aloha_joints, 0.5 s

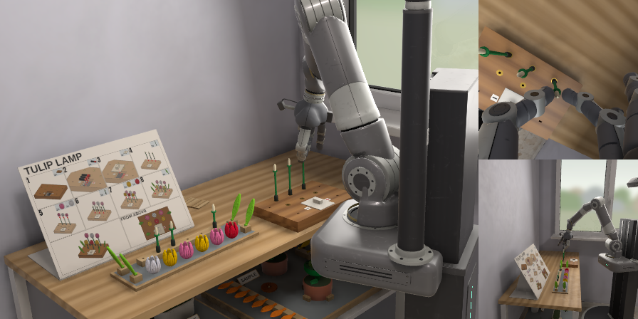R joints 12 20 -49 114 19 57 -14, 396 -390 947, 22 -4 -98, 14 -99 7, 10, tips 0 -18 175, 30 100 175, 0 15 177, -30 95 176. Torso joints 677. Base. Camera -342 1381 1608, 45 -83 -33, -89 -46 -6
[0.203, 0.357, -0.863, 1.983, 0.328, 0.997, -0.240, 0.07, 0.000, -0.018, 0.175, 0.030, 0.100, 0.175, 0.000, 0.015, 0.177, -0.030, 0.095, 0.176, 0.677, 0.000, 0.000, 0.000]

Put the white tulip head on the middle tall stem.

[0.065, 0.201, -0.891, 1.986, 0.128, 1.085, -0.152, 0.29, 0.000, -0.035, 0.176, 0.030, 0.123, 0.159, 0.000, 0.032, 0.178, -0.030, 0.118, 0.162, 0.677, 0.000, 0.000, 0.000]
